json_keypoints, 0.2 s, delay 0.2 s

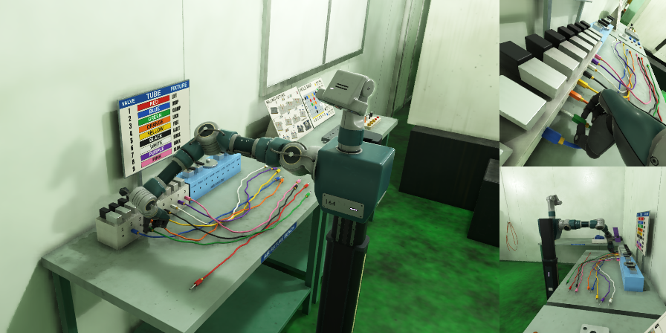R 243 -661 42, 7 -20 -98, -100 -3 -6, 3, tips 18 33 107, 18 57 108, 7 45 62, -10 43 56, -22 42 51. Base. Camera 1305 349 979, -79 -44 -42, -50 86 4
{"arm": {"points": [234.4, -636.6, 159.4, 254.1, -660.2, 42.8, 231.3, -661.0, 41.4], "thumb": [18.3, 33.1, 107.2], "index": [18.4, 56.7, 108.3], "middle": [6.6, 45.3, 62.4], "ring": [-10.0, 43.3, 55.6], "little": [-21.8, 42.3, 50.7]}, "base": [0.0, 0.0, 0.000]}

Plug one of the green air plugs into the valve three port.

{"arm": {"points": [234.3, -645.4, 159.3, 252.6, -669.3, 42.7, 232.7, -670.0, 41.5], "thumb": [19.4, 51.4, 95.5], "index": [22.4, 40.2, 97.6], "middle": [6.6, 45.4, 62.3], "ring": [-10.2, 43.5, 55.4], "little": [-21.4, 42.3, 50.6]}, "base": [0.0, -0.1, 0.000]}
